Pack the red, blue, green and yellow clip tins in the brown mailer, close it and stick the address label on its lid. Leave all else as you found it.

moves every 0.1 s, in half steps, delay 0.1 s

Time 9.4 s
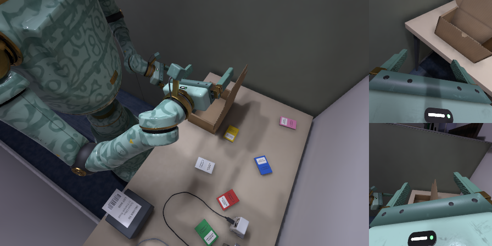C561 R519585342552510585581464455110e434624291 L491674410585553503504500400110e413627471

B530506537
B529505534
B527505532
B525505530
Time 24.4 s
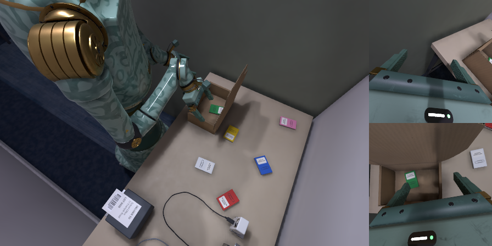C561 R522659355554580476463498407110e453636314 L509674436581553524529500404110e418627476

R449498402494528494500
R457506396495530496500
R468514396495534496500
R479520393497536495500
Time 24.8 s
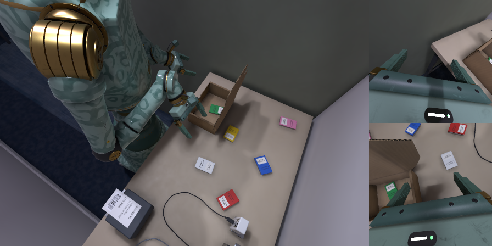C561 R512659333551578463444497417110e439634303 L509674436581553524529500404110e418627476

R492524393497536495500
R506526395499536497500e492488464
R521528400500536500500
R536526405500534500500
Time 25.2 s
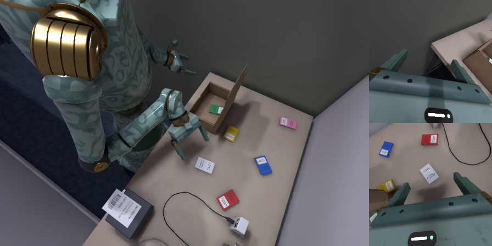C561 R512664311541576450424498435110e433631294 L509674436581553524529500404110e418627476

R547524412501532498500
R555524419503532499500
R566522424504530499500
R572518430504528499500
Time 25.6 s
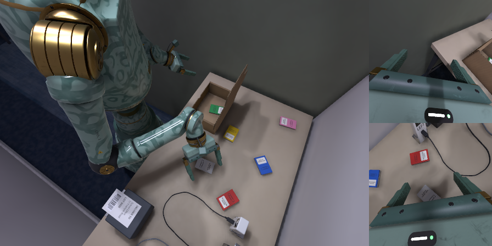C561 R523670292528577442411499455110e441631293 L509674436581553524529500404110e418627476

R571516441504524501500
R566512451504520501500
R553508464504516499500
R538504474503510499500
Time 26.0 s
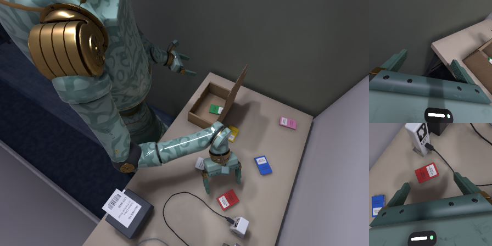C561 R538674279517579440404499472110e457631294 L509674436581553524529500404110e418627476

R523502486501504498500
hold
R500500500500500500500
hold
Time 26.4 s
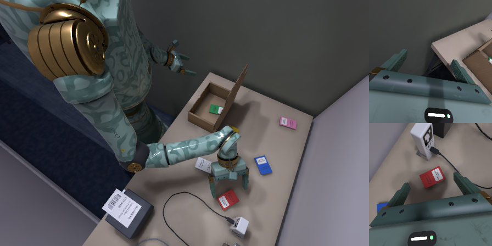C561 R542674277515579440403500475110e463629294 L509674436581553524529500404110e418627476

hold
R501506498
R502514492
R504522487
R503532482
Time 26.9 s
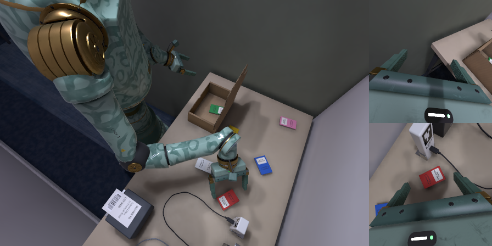C561 R542676276515579441403500475110e463629294 L509674436581553524529500404110e418627476

R504538480
R505538478
R504532480
R502526486
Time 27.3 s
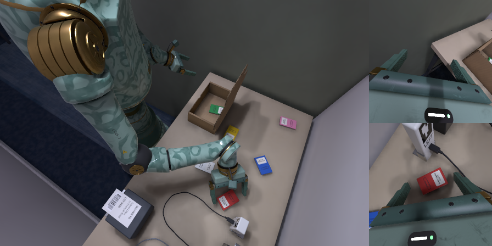C561 R543684271515579440403500475110e465628291 L509674436581553524529500404110e418627476

R502516492
R501508496
hold
R499502497
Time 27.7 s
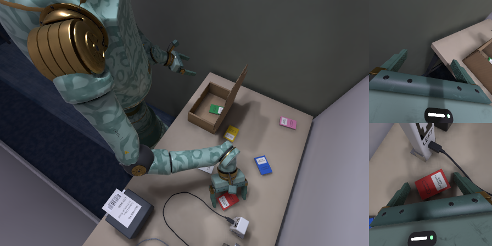C561 R544688269515579440403500475110e466627291 L509674436581553524529500404110e418627476

hold
hold
R499502497500500500460
R499500497500500500460
R500500500500500500460
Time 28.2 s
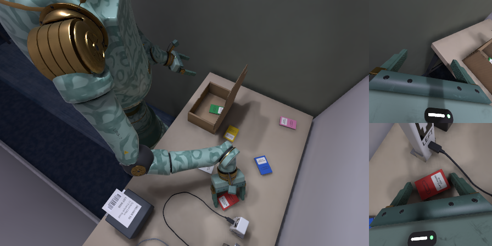C561 R544688269515579441403500475082e466627291 L509674436581553524529500404110e418627476

R502500501500500500490
R500500500500500500490
R500500500500500500490
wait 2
R500496500
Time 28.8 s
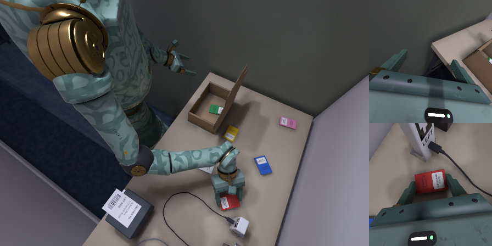C561 R544688269515579441403500475074e466627290 L509674436581553524529500404110e418627476

R500490500
R497480503
R491468508498498499500
R480462517498496499500
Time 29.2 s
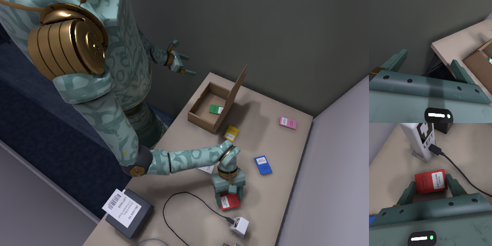C561 R543684270516579441403500474074e464627290 L509674436581553524529500404110e418627476

R466460529498494499500
R452466546498490499500
R441472561496486499500
R434478571496482499500
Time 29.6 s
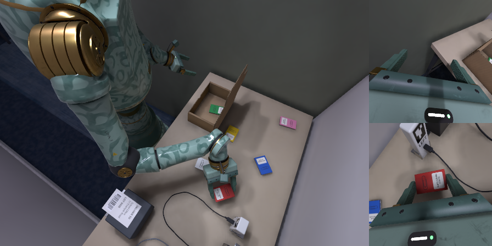C561 R535677278520578441405501468074e456629290 L509674436581553524529500404110e418627476

R434478576496480499500
R439478579496478499500e441502507
R444476583496476499500e450500507
R451474587494474498500
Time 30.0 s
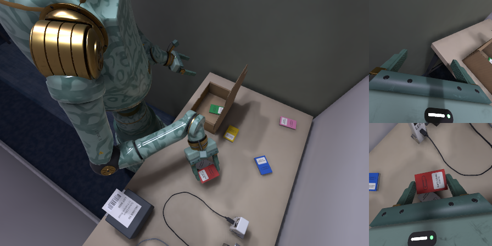C561 R521672295531576443412501453074e442631292 L509674436581553524529500404110e418627476

R460474592494472498500
R469472597494468498500
R483472601496466499500
R497474602496466499500
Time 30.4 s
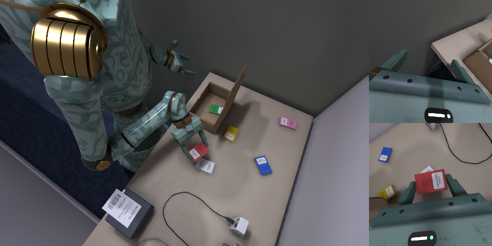C561 R513665315545573449424500435074e434631295 L509674436581553524529500404110e418627476

R512476602496466499500
R524482604498466499500
R535486603500466500500
R542492599501468503500e563510539
